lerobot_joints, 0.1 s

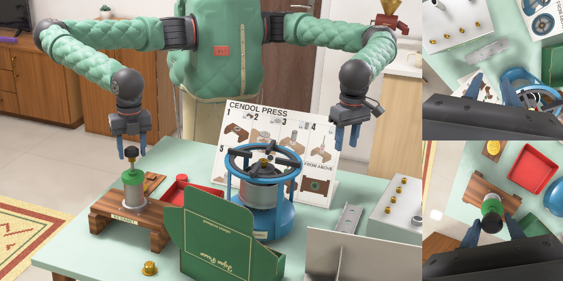R joints 114 61 -113 89 -79 88 23, 821 -518 270, 0 0 -100, -5 100 0, 52. L joints 98 20 -91 64 96 -95 -125, 983 68 300, 0 0 -100, 19 -98 0, 42. Torso joints 626. Base. Camera 2158 -685 992, -85 26 -45, 28 96 1
{"right_j1.pos": 113.6, "right_j2.pos": 61.1, "right_j3.pos": -113.1, "right_j4.pos": 89.4, "right_j5.pos": -79.2, "right_j6.pos": 87.6, "right_j7.pos": 23.3, "right_grip.pos": 47, "left_j1.pos": 98.4, "left_j2.pos": 19.7, "left_j3.pos": -91.1, "left_j4.pos": 63.5, "left_j5.pos": 95.9, "left_j6.pos": -94.6, "left_j7.pos": -125.1, "left_grip.pos": 38, "t1.pos": 626.5, "forward.pos": 0.0, "left.pos": 0.0, "turn_left.pos": 0.0}

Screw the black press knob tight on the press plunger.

{"right_j1.pos": 113.2, "right_j2.pos": 61.2, "right_j3.pos": -112.3, "right_j4.pos": 89.4, "right_j5.pos": -79.4, "right_j6.pos": 88.0, "right_j7.pos": -3.0, "right_grip.pos": 47, "left_j1.pos": 98.4, "left_j2.pos": 19.7, "left_j3.pos": -91.1, "left_j4.pos": 63.5, "left_j5.pos": 95.9, "left_j6.pos": -94.7, "left_j7.pos": -125.1, "left_grip.pos": 38, "t1.pos": 625.5, "forward.pos": 0.0, "left.pos": 0.0, "turn_left.pos": 0.0}
